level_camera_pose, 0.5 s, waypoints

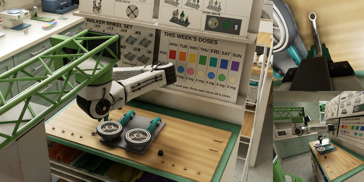R -161 1012 1582, 0 100 0, -89 0 45, 25. Base. Camera 1059, 0 47 88, 100 -1 0
R460753645500600500411500545025 B500500500

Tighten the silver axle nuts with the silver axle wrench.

R460759645500600500411500545000
